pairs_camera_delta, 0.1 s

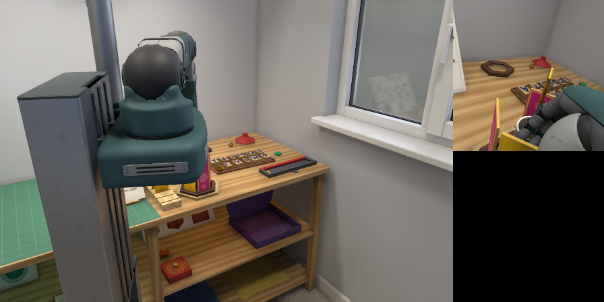R -155 52 1460, -36 72 60, 50 -39 77, 18, tips 16 30 124, 21 63 125, 4 63 125. Base. Camera 729, -1 -93 -37

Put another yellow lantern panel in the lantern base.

position x=+0 y=-20 z=-8 thumb thumb_x=+0 thumb_y=+0 thumb_z=+0 index index_x=+0 index_y=+0 index_z=+0 middle middle_x=+0 middle_y=+0 middle_z=+0
